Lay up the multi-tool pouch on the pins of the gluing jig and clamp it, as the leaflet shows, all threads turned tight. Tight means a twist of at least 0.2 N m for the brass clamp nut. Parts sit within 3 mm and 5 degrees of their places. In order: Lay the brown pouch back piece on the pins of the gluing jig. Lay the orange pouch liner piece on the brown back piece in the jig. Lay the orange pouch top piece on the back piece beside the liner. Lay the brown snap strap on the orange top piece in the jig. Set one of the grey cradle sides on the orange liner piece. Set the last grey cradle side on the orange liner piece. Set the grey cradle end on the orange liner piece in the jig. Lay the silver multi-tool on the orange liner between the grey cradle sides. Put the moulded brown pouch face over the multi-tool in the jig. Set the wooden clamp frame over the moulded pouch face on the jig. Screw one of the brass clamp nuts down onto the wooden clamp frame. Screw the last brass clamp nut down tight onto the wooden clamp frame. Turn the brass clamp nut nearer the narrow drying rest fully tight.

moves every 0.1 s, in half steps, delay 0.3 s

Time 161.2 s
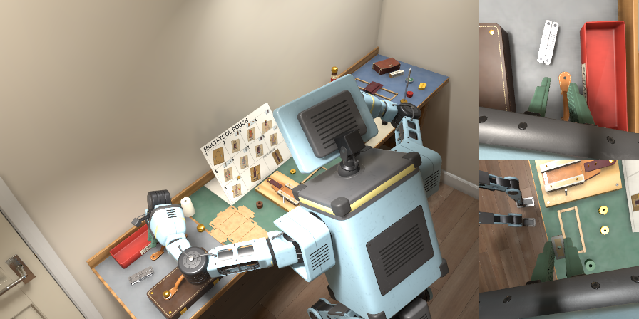C543 R560806581478595476429501571016e645780592 L381827487467593482454501589027e437781430

R457540444 L446530433
R452546435 L446546433500502500500
R450550435500498500500 L455558444
R450550435 L472554466
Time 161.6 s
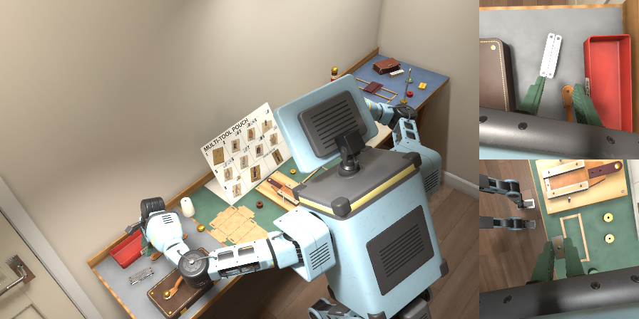C543 R555811574478595476429501571016e642782593 L374830478467593482453501588042e437781427

R450550435 L488542486
R452554435500500500500e438524496 L496524498
R453556438
R460560447
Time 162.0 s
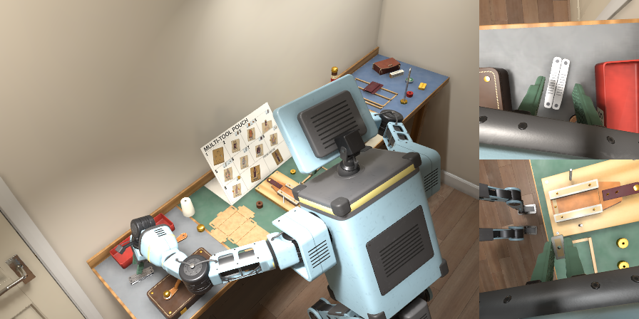C543 R542823558478595476429501570016e627790594 L366842468467593482454501589042e438784424

R471564460500500500500
R484554480
R495540495
R500520500
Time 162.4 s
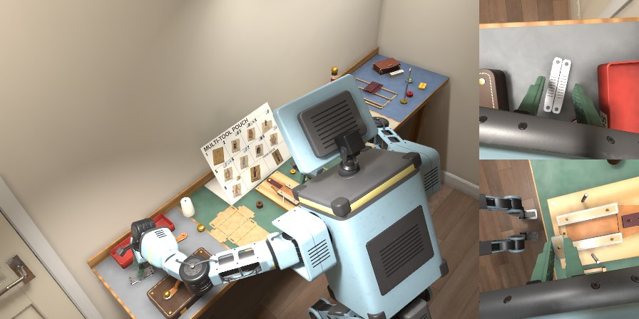C543 R534835547478595476429501570016e617795592 L366843468467593482454501589042e438784424

R502506500
hold
R500500500
hold
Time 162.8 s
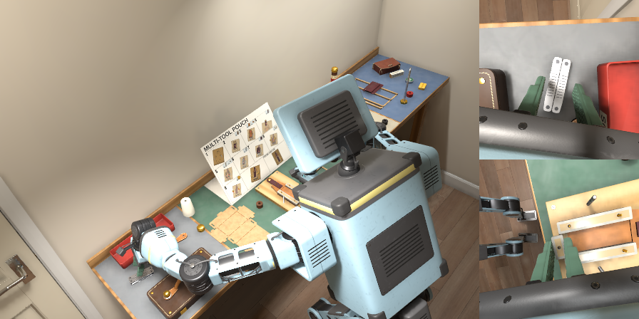C543 R533842546478594476429501570016e615800591 L366843468467593482454501589042e438784424

R493494507502500500500
R488490513
R491492509502500502500
hold
hold
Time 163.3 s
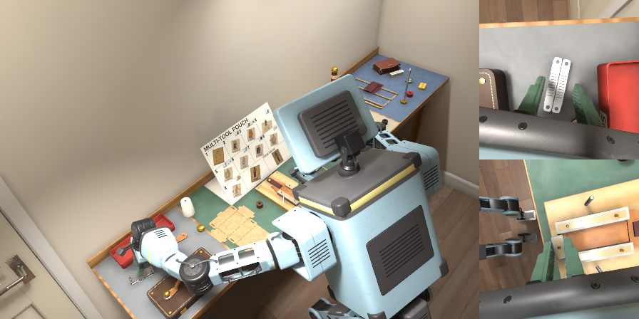C543 R531841547478595477429500570016e614799591 L366843468467593482454501589042e438784424

hold
R500504502
R500506502
R500508500
R500510500
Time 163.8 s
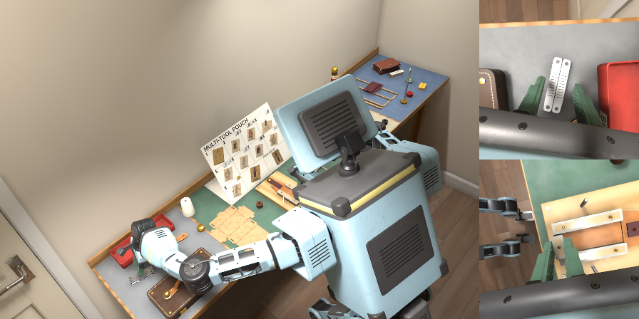C543 R531840547477595477429499570016e615799591 L366843468467593482454501589042e438784424

R500512500
R500512500
R500512500
R500512500
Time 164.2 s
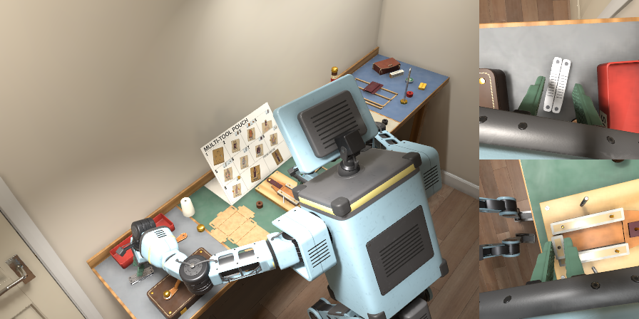C543 R531842547477595477429499570016e615800590 L366843468467593482454501589042e438784424

R502512500
R502512500
R500510500
R500508500
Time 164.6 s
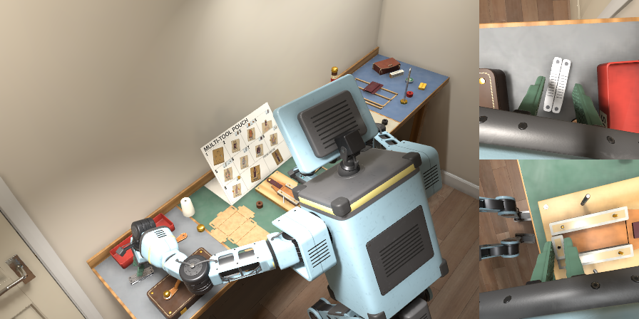C543 R531845547477595477429500570016e615801590 L366843468467593482454501589042e438784424

hold
hold
hold
hold
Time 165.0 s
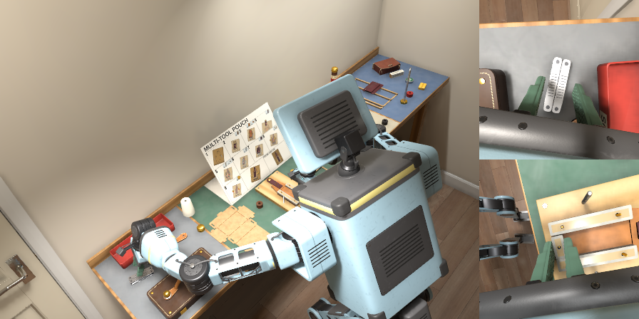C543 R531847547477594477429500570016e615802590 L366843468467593482454501589042e438784424

hold
R500500500500500500510 L500516500
R500500500500500500509 L498532500
L498538500
R500496500 L498534500
R500480500 L500526498
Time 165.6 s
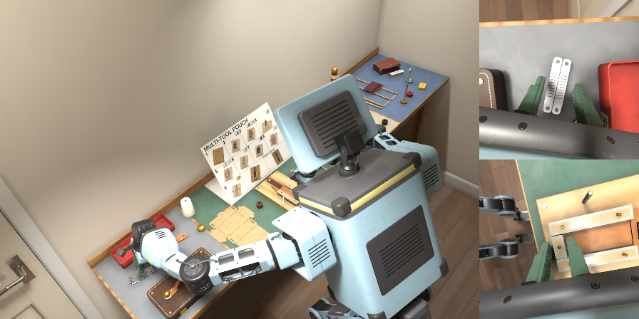C543 R531847547477595477429499570026e615802590 L366845468467593482454501589042e438785424

R498462500 L500518500500502500500
R493440505
R486424514 L500502500
R468422532498500502500 L500500500
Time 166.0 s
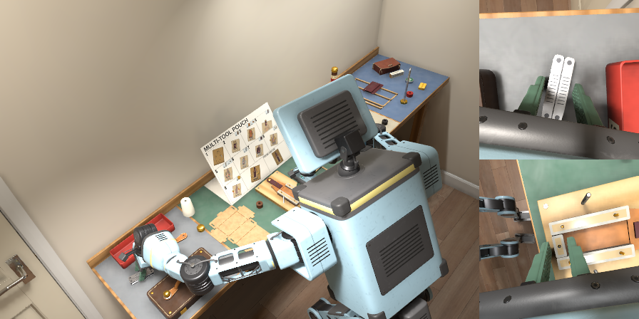C543 R531843547477595477429499570025e615800590 L366852468467593482455501589042e438787426

R452428548
R442436557498500502500
R438440561498498502500e458458499
R437442565
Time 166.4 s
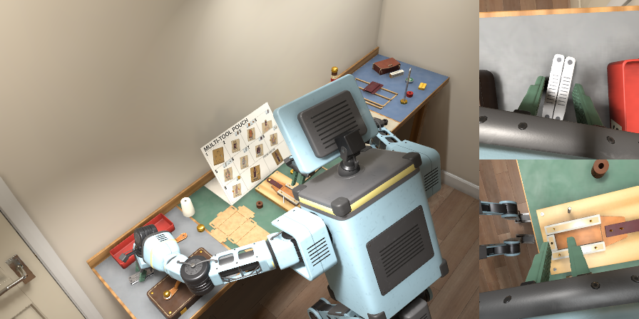C543 R526829552476594476429500570025e612794592 L366853468467593482455501589042e438788426

R437444565499498504500
R440446563
R444448557
R458460545500500502500
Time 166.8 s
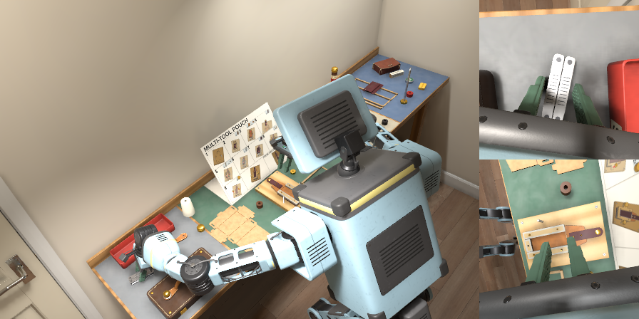C543 R511814567476593474427500569025e599783591 L366853468467593482455501589042e438788426

R472474531
R486488516
hold
hold
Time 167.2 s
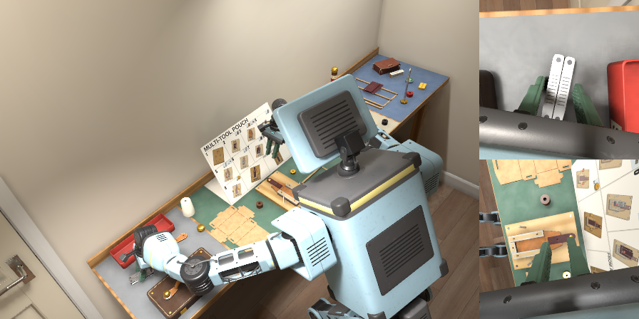C543 R502805577475593473427500568025e590777588 L366853468467593482455501589042e438788426

hold
L500500500500500500483
hold
hold
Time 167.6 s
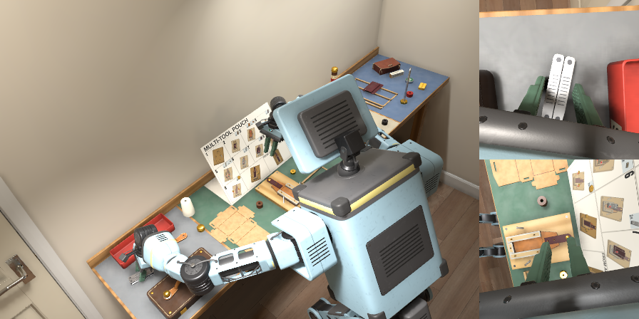C543 R501805578475593473427500568025e589776587 L366853468467593482455501589042e438788426

hold
L500490500
L500470500
L502446502500506498490
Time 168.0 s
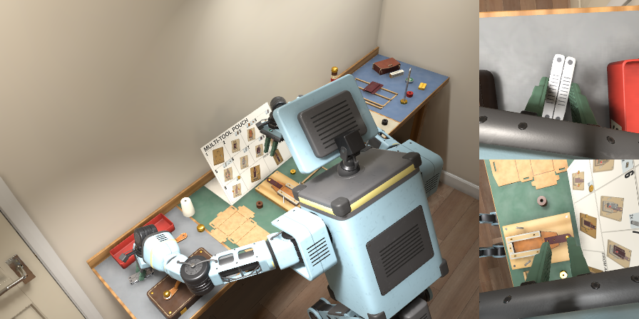C543 R501805578475593473427500569025e589776587 L366853468467593482455501589032e438788426

L503428506501518496500
L506430515501536492500
L509446525502552488500
L512462534503562490500
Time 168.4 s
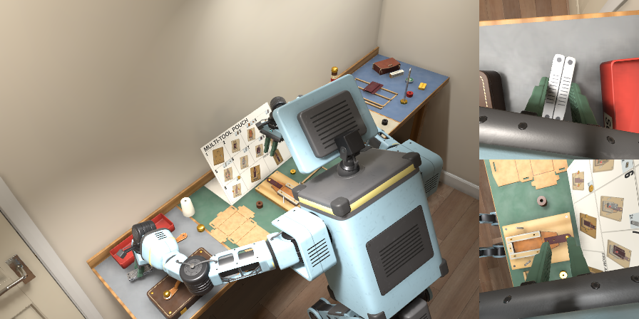C543 R501805578475593473427500569025e589776587 L366843469467593484461501592032e438784424

L515470542503566492500
L514476546503566494500
L516480548504566497500e500488498
L518484549506566501500
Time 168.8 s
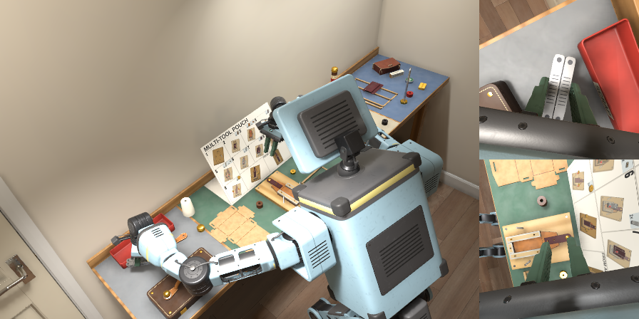C543 R501805578475593473427500569025e589776587 L368833476470595500504501600032e439782421

L518484551506566503500
L518488551507566505500
L518488551507566509500
L518488547507556509500
